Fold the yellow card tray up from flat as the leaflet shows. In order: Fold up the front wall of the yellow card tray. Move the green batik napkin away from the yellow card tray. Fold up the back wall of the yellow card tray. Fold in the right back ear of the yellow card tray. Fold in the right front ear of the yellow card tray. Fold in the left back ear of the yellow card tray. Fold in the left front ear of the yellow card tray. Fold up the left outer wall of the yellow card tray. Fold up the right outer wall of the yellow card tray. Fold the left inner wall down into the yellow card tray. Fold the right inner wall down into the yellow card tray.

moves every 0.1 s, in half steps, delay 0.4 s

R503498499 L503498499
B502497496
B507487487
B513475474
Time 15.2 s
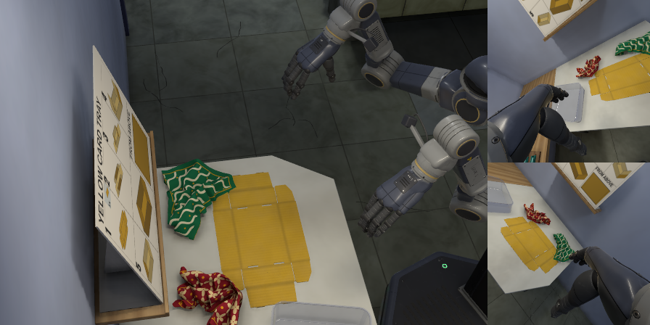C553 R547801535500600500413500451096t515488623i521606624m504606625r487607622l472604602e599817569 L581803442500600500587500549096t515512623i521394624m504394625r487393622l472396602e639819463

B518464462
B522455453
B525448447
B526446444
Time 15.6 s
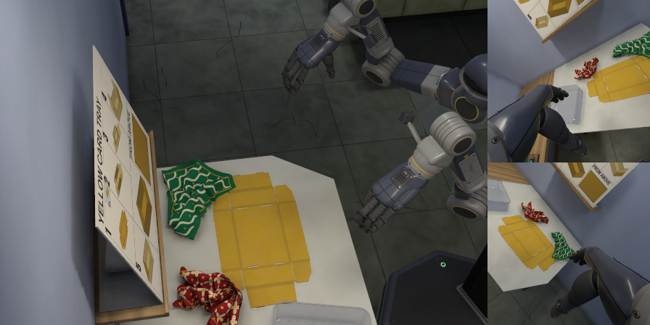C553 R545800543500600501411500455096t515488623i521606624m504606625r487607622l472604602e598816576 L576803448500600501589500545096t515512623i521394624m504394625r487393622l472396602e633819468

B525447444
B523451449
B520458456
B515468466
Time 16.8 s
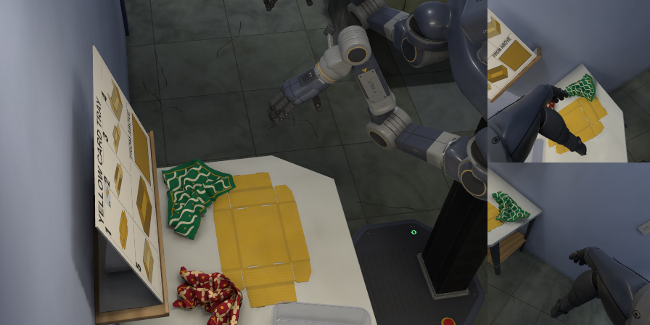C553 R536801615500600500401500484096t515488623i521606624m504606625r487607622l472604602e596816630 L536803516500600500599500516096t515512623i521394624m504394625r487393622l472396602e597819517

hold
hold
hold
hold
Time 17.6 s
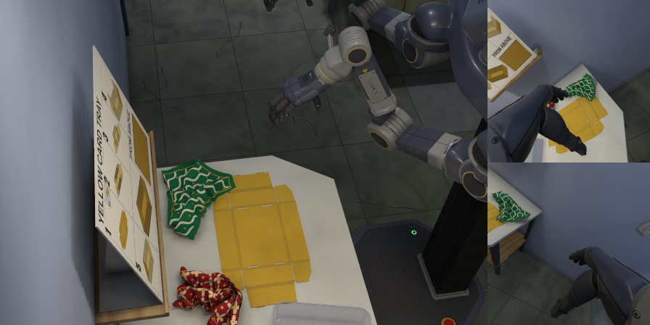C553 R536801616500600500401500484096t515488623i521606624m504606625r487607622l472604602e596816630 L536803516500600500599500516096t515512623i521394624m504394625r487393622l472396602e598819516

Lm502528460r502543447l506554460
Lm501508478r502515460l505528455
Lm500503492r501501486l501504473
Lm500501495r500500498l500500491
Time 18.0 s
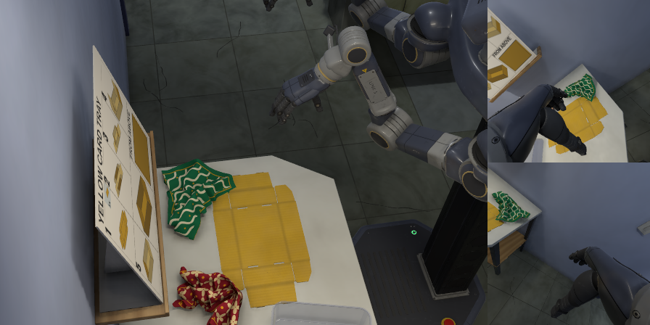C553 R536801616500600500401500484096t515488623i521606624m504606625r487607622l472604602e596816630 L536803516500600500599500516079t515512623i517395624m505440610r488432617l473420609e598819516

Lm500500496r500500498
Rm500499500 Ll500500498
Ri498500500m500485500r500492501l500499501
Ri496500500m500453485r500462496l502480507 Lr500500499l500500498
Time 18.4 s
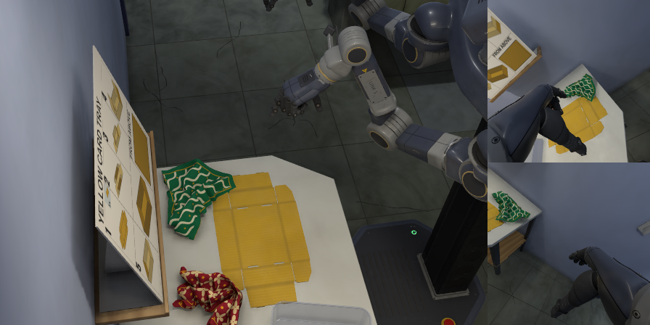C553 R536801616500600500401500484096t515488623i521606624m504606625r487607622l472604602e596816630 L536803516500600500599500516071t515512623i515395624m506457578r490460569l479461564e598819516

Ri495500500m501445465r502437471l505448498 Ll500500498
Rm502458453r502446450l507437471
Ri498500500m502482464r502473451l505458452
Rr501495472
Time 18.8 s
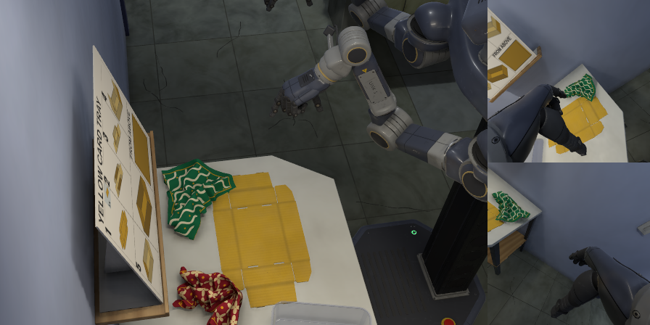C553 R536801616500600500401500484096t515488623i520606624m504597625r487602622l472603603e596816630 L536803516500600500599500516072t515512623i515395624m506456575r490460567l479461562e598819516

Rl500500482
hold
Rm500500499r500500499l501500498
R507510478t500508501i500492501e513508502 L502512482499510502500e509510501
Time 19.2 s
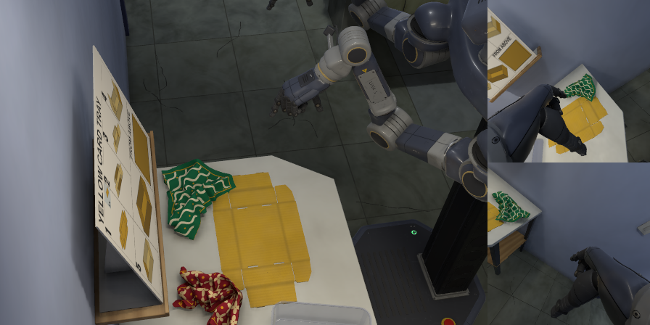C553 R536801616500600500401500484072t515488623i516604624m506544577r489540572l479537570e596816630 L536803516500600500599500516072t515512623i515395624m506456575r490460567l478461560e598819516

R514532442501500503500t500512501i500489501e534518506 L496536455495528504500e522524503
R519546415499500504500t500512501i500488501e549520508 L493552434491542506500e530530505
R522550404499500504500t500511498i499487492e553512510 L491558425490546508500e529522507
R522552404498500503500t500511491i500486486e550502511 L490558427488546507500e514518500
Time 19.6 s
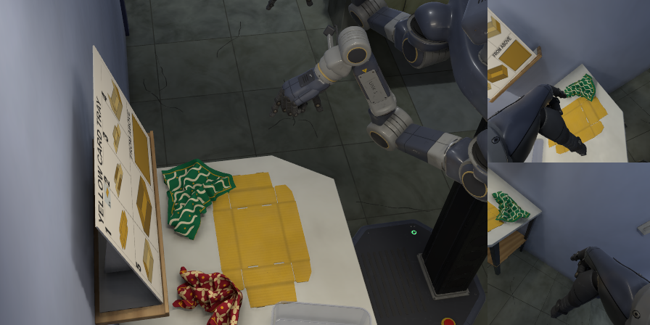C553 R536801615500600500401500484072t515488623i516605624m506544575r490540567l479538560e596816630 L536803516500600500599500515072t515512623i515395624m506456575r490460567l478461560e598819516

R519554408498500503500t501514483i501488483e534504506 L488558430490544505500
R519554408498500503500i500497493e509518494 L485556431490544505500
R521552406498500503500t499504492i500498496e488530485 L482556429490546508500
R521550406498500503500t499501500e479532481 L481556430490546508500
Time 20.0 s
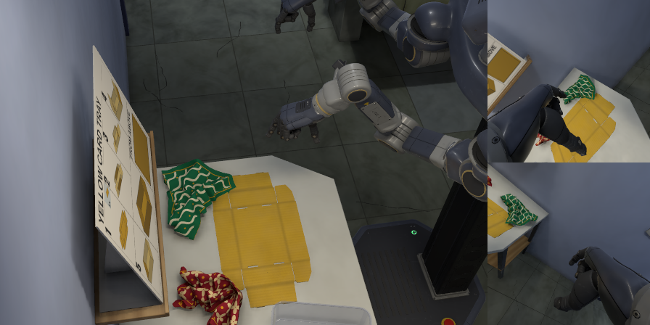C553 R539812598498600500401498484046t515504624i515586622m506544574r490540566l479539560e605819632 L534815502495600495599504484072t515512623i515395624m506456575r490460567l478461560e603824518

R519550408499500504500t499505500i501493497m500500498r500501498l500501498e473530480 L481554433491544506500
R519552408499500504500t500502499i500499500m500500499r500500499l500501499e465526477 L480552435491544506500
R521552409499500504500t501507497i501495498m500500498r500501498l500501498e455524473 L479554436491546506500
R521550409499500504500t501498498i500503500m500500501r500500501l500500501e447524468 L476554437491546506500
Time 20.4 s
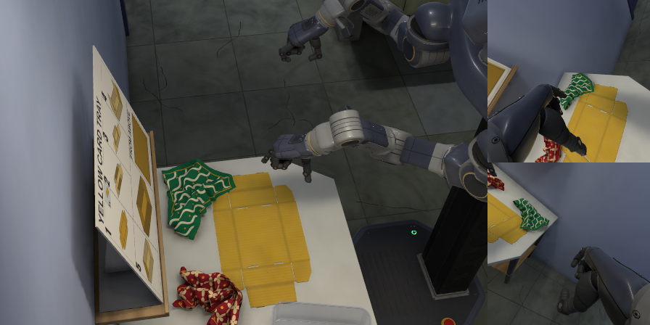C553 R544825575495600499401495484031t516515608i516578609m506544574r490540566l479539560e607824630 L529829485487599489585506448072t515512623i515395624m506456575r490460567l478461560e598832509

R519550408499498504500e440522461 L476554437490546505500
R519552408t500496500e435522453 L475552439490544508500
R519552408499500504500e432522444 L473552442490544508500e474516430
R519552408e434524433 L474550445491546506500
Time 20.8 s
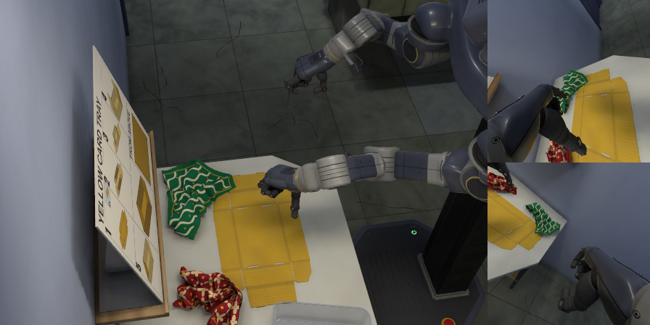C553 R547835558492600499402492484024t516520607i516574607m506544573r490540565l479540558e600828626 L524840473480597488566505425072t515512623i515395624m506456575r490460567l478461560e593835500

R521552409499500504500e438526424 L474552445491546506500
R521550409499500504500e445526419 L480540458494534506500
R518550409499500504500e456528414 L493518481496516502500
R516540432e471522434
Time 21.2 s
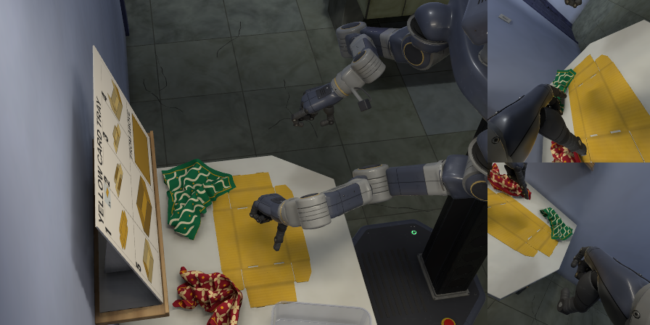C553 R551847538489599498402489484029t516516607i516578607m506544574r490540566l478539560e586833615 L518851460471595489537501407072t515512623i515395624m506456575r490460567l478461560e586838486

R511518469499500502500e489510469 L503496502499500502500
R504502493
hold
hold
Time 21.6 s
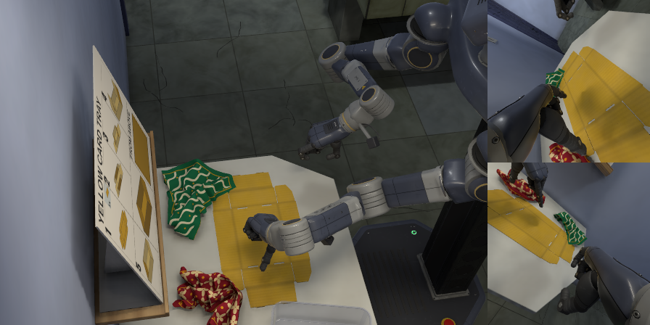C553 R555859517487599498402487484029t516516607i516578608m506544574r490540566l478539560e573840594 L514858453467594492517498401072t515512623i515395624m506456575r490460567l478461560e583838476

hold
hold
hold
hold
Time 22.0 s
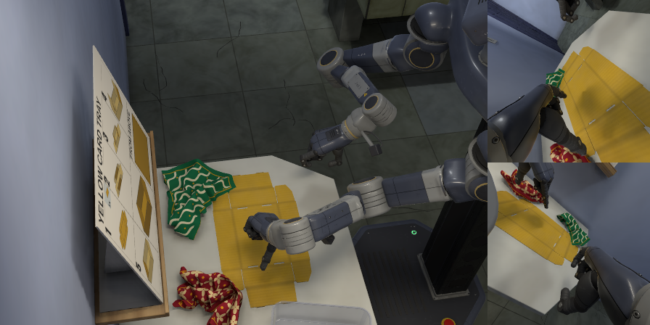C553 R556860516486599498402486484029t516516607i516578608m506544574r490540566l478539560e573840593 L514858453467594492517497401072t515512623i515395624m506456575r490460567l478461560e583838476

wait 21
L501534503
L499568504
L501574503
L502558501
L502544501
L502532501
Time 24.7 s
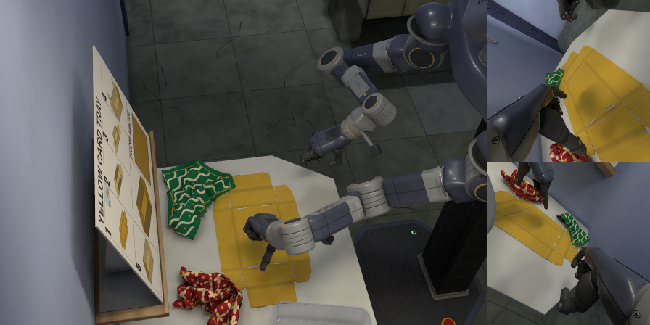C553 R556859516486599498402486484029t516516607i516578608m506544574r490540566l478539560e573840593 L514861453467594492517497401072t515512623i515395624m506456575r490460567l478461560e584840476

L503522499
L501518498
L501522498
L500528500i502502501e502502504
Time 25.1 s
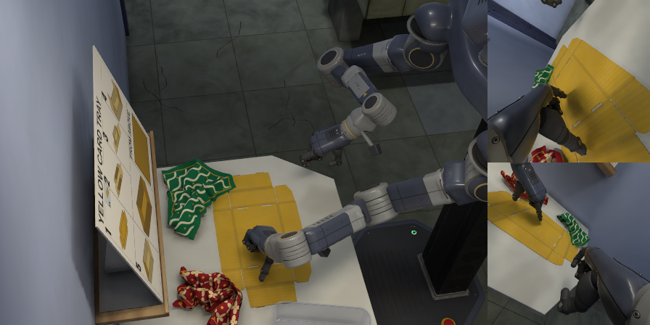C553 R556859516486599498402486484029t516516607i516578608m506544574r490540566l478539560e573840593 L514874454467594492517497401072t515512623i515395624m506456575r490460567l478461560e588845476

L500534500
L502540501i504503501
L519540503t503499501i505503502
L536540507
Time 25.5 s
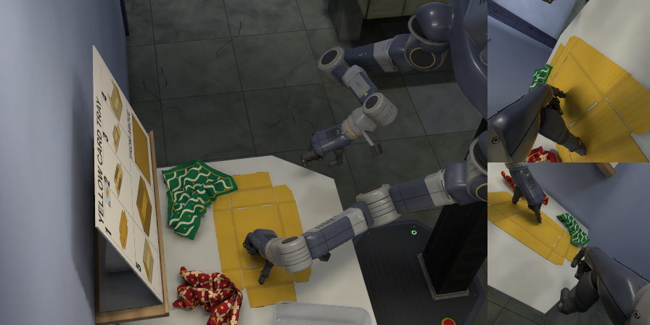C553 R556859516486599498402486484029t516516607i516578608m506544574r490540566l478539560e573840593 L514877454466594493517499401073t514512623i513393623m506456575r490460567l478461560e589846475

L551538509t508498501
L562534511t513498502i509507503
L564532511t515498502i509508504
L563532513t517498503i510510505
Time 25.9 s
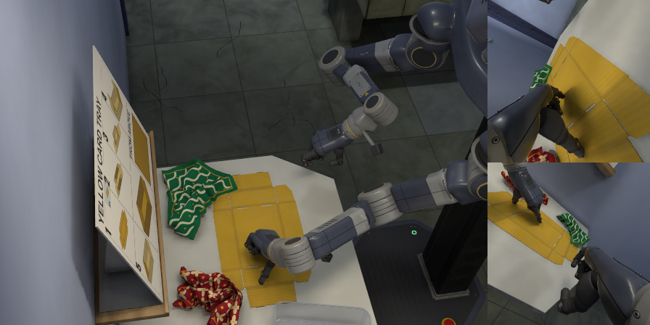C553 R556859517486599498402486484029t516516607i516578608m506544574r490540566l478539560e573840593 L515877454463593493518500402074t509513622i510393622m506456575r490460567l478461560e591847476

L558534516t517497502i510511505e546524513
L552534522t517497502i511512505
L542534534t522496502i512513505
L532534542t523494503
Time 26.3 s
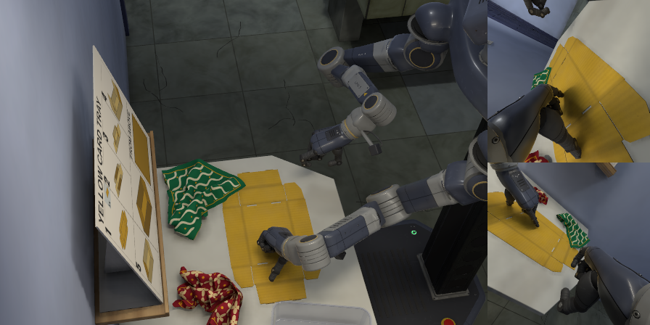C553 R556859517486599498402486484029t516516607i516578608m506544574r490540566l478539560e573840593 L525878457463592493518500402075t506513622i510389621m506456575r490460567l478461560e601853480

L521536549t522492503i513512505
L511538553t520489504i514511504
L503538554t517486505i514510504
L497540556t515483506i514510504
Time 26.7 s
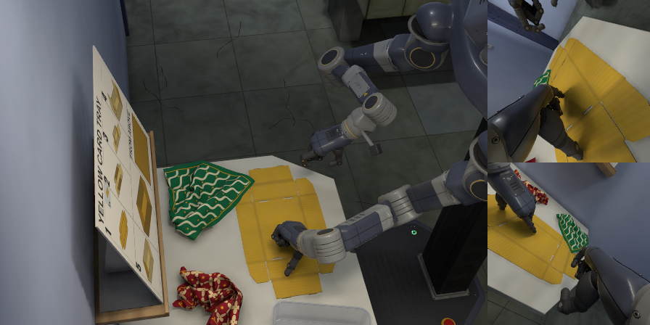C553 R556859516486599498402486484029t516516607i516578608m506544574r490540566l478539560e573840593 L532878462462592494519501402077t509517621i510392622m506456575r490460567l478461560e607856482

L497542553t512480506i514509503
L498544547t512478506i515509503e520504513
L501544532t510476507
Lt505474508i515509503
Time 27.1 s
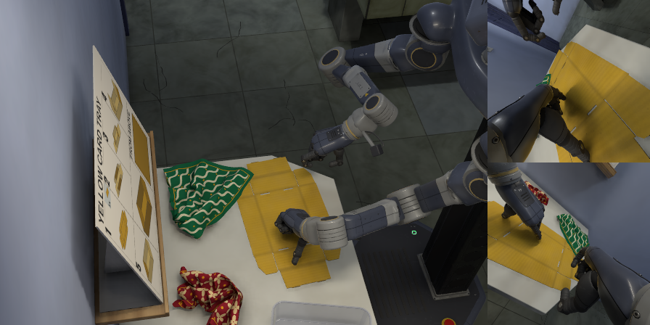C553 R556859516486599498402486484029t516516607i516578608m506544574r490540566l478539560e573840593 L534877471462593495518502402079t519522619i511399624m506456575r490460567l478461560e612857485

Lt503472508
Lt501471508
Lt502470507
Lt500469507
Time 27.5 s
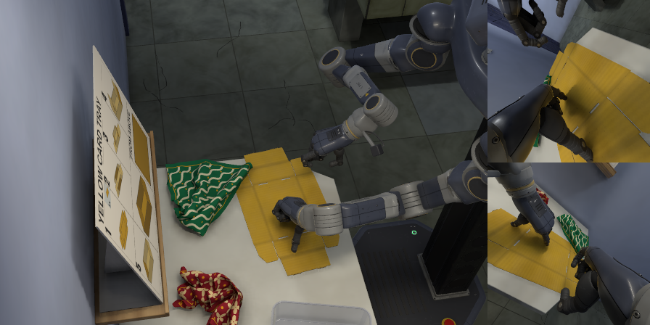C553 R556859516486599498402486484029t516516607i516578608m506544574r490540566l478539560e573840593 L532876479463593495518502402079t524521619i514399625m506456575r490460567l478461560e613857488

Lt499468507
Lt499467506
Lt499469506
Lt500471505
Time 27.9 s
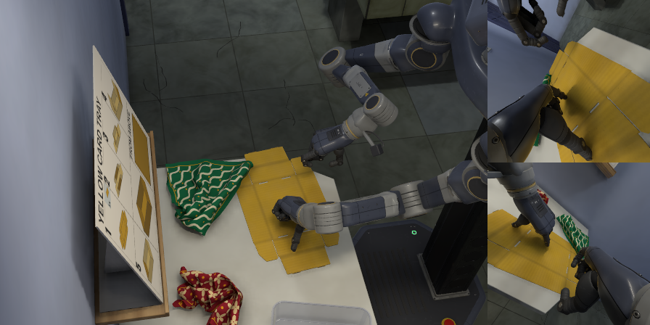C553 R556859516486599498402486484029t516516607i516578608m506544574r490540566l478539560e573840593 L533876479463593494519501402077t523520620i515398625m506456575r490460567l478461560e613857488

Lt501472504
Lt502475504
Lt502477504i514510503
hold
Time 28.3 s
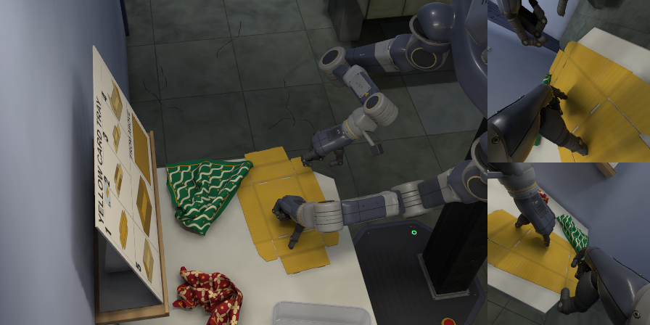C553 R556859516486599498402486484029t516516607i516578608m506544574r490540566l478539560e573840593 L533876480464593493520501402070t517512623i515399625m506456575r490460567l478461560e614857488

Lt504480503
Lt505481503i514509502
Lt505482503i514508502
Lt505483503i514507502
Lt505484503i514507502
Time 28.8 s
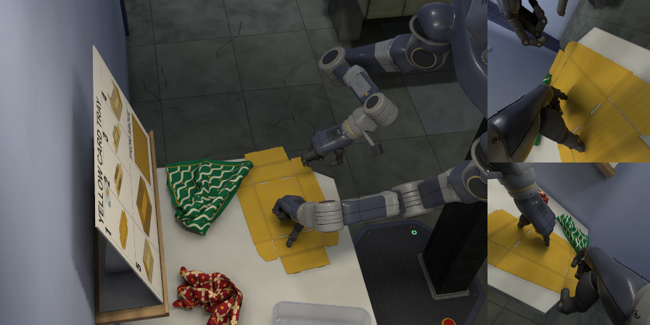C553 R556859516486599498402486484029t516516607i516578608m506544574r490540566l478539560e573840593 L533876480463593493520501402064t513508624i515400625m506456575r490460567l478461560e614857488

Lt506485503
hold
Lt506486503
Lt506487503
Lt506488503i513506502
Lt506488503
Lt506489503
Lt507490502
Lt507491502
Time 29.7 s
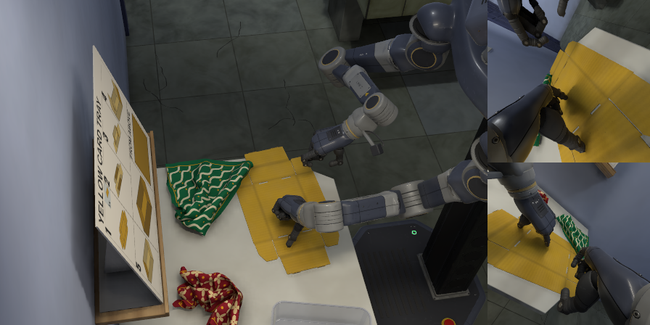C553 R556859516486599498402486484029t516516607i516578608m506544574r490540566l478539560e573840593 L532876480463593494520502402065t514509624i516400625m506456575r490460567l478461560e614857488

Li513504501
R494514498500498500500 Lt507491502
R488546497500490500500 Lt507491502i513503501
R484572495500484500500e526494545 Lt507492502
R488578497498486499500e523492541
R492570497498490499500e518494528 Lt507493502i513504501
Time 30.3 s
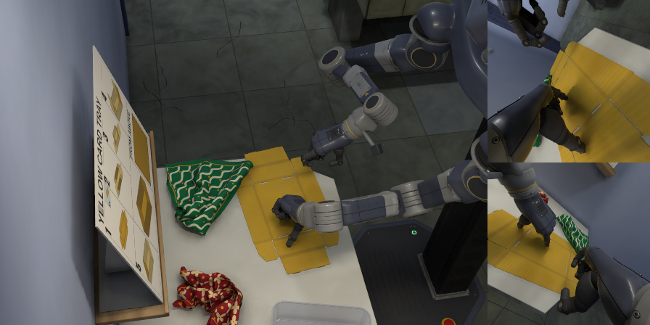C553 R556859516486599498402486484029t516516607i516578608m506544574r490540566l478539560e573840593 L532876480463593494519502402066t514510624i516401626m506456575r490460567l478461560e614857488

R496554499500494500500
R497536498 Lt508494502
R498518499 Li513504502
R497508501 Li513506502
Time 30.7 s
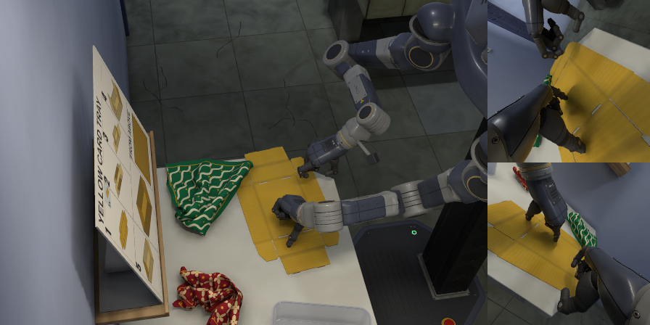C553 R554872515486599497404486475029t516516607i516578608m506544574r490540566l478539560e577839601 L532876480463593494519502402066t515510624i516401625m506456575r490460567l478461560e614857488

Li512506502
Lt507495502
hold
Lt508495502
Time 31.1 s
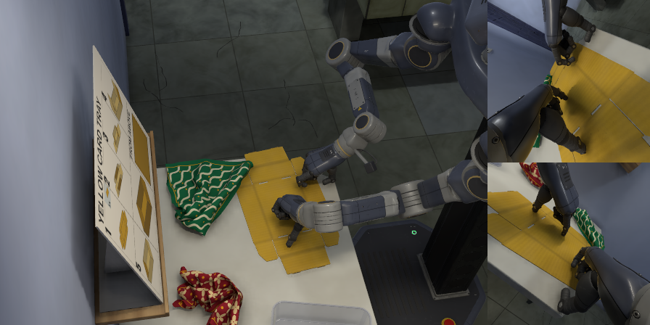C553 R554879515486599496405485473029t516517607i516578608m506544574r490540566l478539560e579839603 L532876480463593495519502402067t515511624i516401625m506456575r490460567l478461560e614857488

R494506501
R491506499 Lt508496502
R483506496 Li512506502
R477506495500500500500 Lt508496501
R474506495 Lt508497501
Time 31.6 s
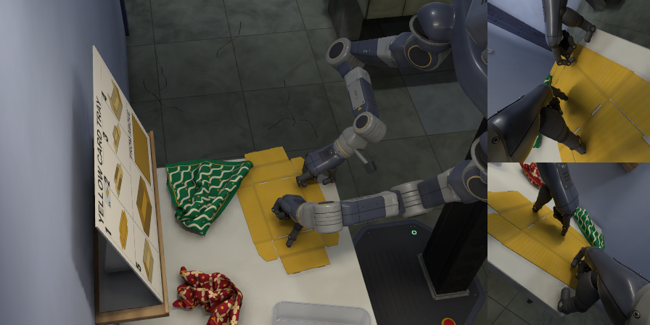C553 R554880515486599496405486473029t516517607i516578608m506544574r490540566l478539560e579839603 L532876480462593495519503402066t515511623i516402626m506456575r490460567l478461560e614857488

R476506496
R482506498t501500500
R484506499 Li512505501
R485506497 Lt508496501i512504501
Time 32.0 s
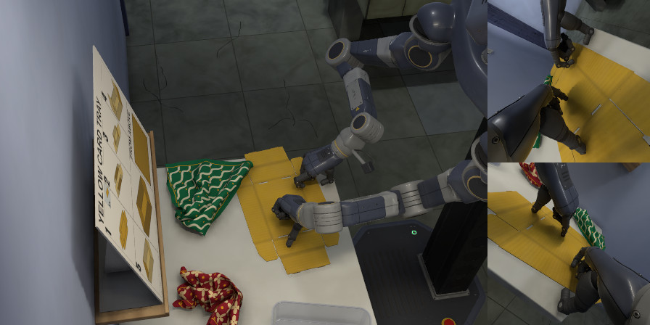C553 R552879514487599496405486473029t516516607i516578608m506544574r490540566l478539560e578839602 L532876481462593496518503402067t515511623i516402626m506456575r490460567l478461560e613857488

R485504497t501503499
R482500498 Lt508496501
R481496497t501505499
R479492496t500506498 Li512505502
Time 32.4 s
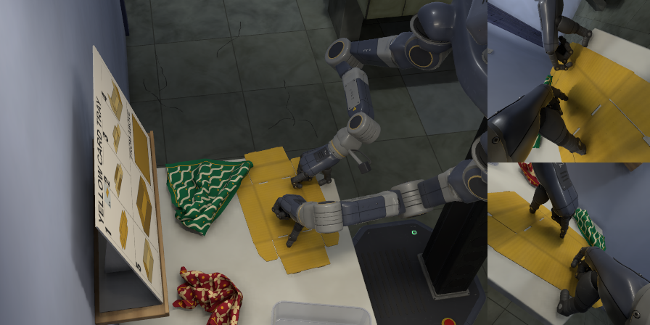C553 R551879514487599496405487473032t516514607i516578608m506544574r490540566l478539560e578839602 L532876481462592495519503402067t515512623i516403626m506456575r490460567l478461560e613857488

R479488496
R477484495t500508496
R477480495t500509495 Lt509496501
R476478494t501510495 Lt508494501
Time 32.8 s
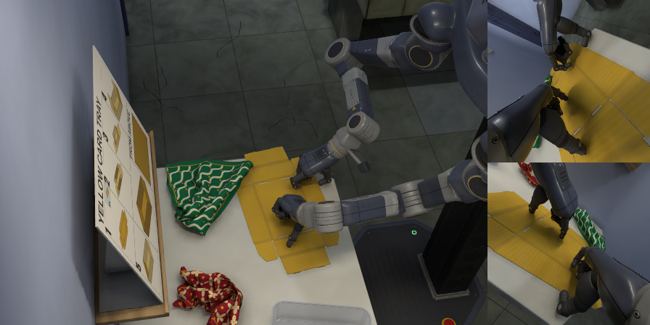C553 R550879514487599496405487472033t516512609i516578608m506544574r490540566l478539560e578839602 L532876481462592495519502402068t515512623i516403626m506456575r490460567l478461560e613857488

R472478491t501510494e485490493 Lt509495501i513504501
R468480491t501510494e483488494
R463484490 Lt509496501i513504501
R461496491t502507496 Lt509497501
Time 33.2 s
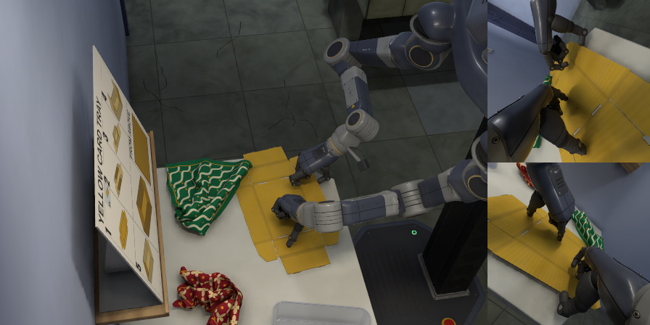C553 R549876514487599496405487472034t516512609i516578608m506544574r490540566l478539560e577838601 L532876481462592495519502402067t515512623i515403626m506456575r490460567l478461560e613857488

R459506490t502503497 Lt509497500
R457512489t502499500 Li513505502
R455516488t502495502
R457520489t502492503 Lt508497501i513506502
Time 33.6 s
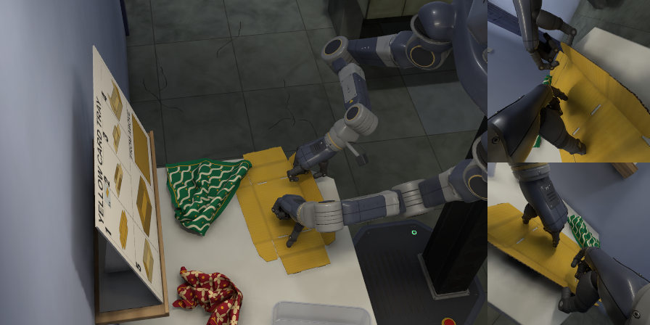C553 R547870513487599496405486472025t515520605i516578608m506544574r490540566l478539560e574836600 L532876480462592494519502402067t515511623i515402625m506456575r490460567l478461560e614857488

R463524490t502490503 Lt506496501
R467516493t501493502e493496496 Lt505496501
R474514493t500494501 Lt505496501i513506502
R480514494 Lt504496501
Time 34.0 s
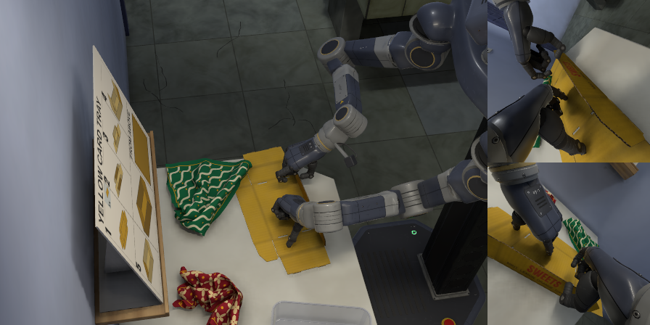C553 R538869511486599496405486473019t515527602i516578608m506544574r490540566l478539560e571835598 L532876480462593494519502402067t515511622i515401625m506456575r490460567l478461560e614857488

R494506498t499496500 Li513507502
R528486509 Lt504497500
R552466515t499498499
R551448514t499499499e497490508
